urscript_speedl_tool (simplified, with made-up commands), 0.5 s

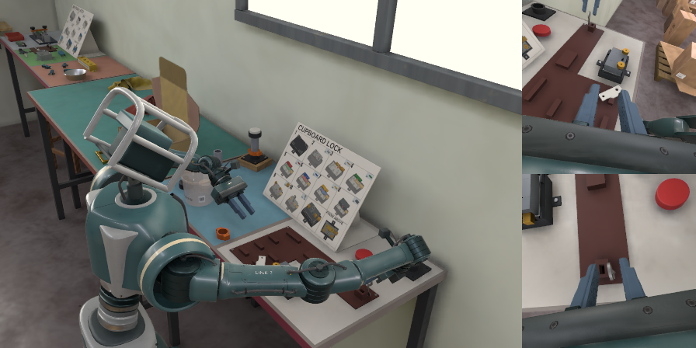R 337 950 1134, -38 82 43, 76 0 65, 30. L -28 869 1344, 61 50 -61, -70 -1 -71, 27. Base. Camera 1024, 1 48 88, 100 -2 0

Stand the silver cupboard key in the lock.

right: speedl(in_tool([-0.009, 0.000, 0.013, 0.00, 0.00, 0.00]), a=5)
right: rq_move(255)
left: speedl(in_tool([0.000, 0.000, 0.000, 0.00, 0.00, 0.00]), a=5)
left: rq_move(191)
set_base([0.000, 0.000, 0.000])
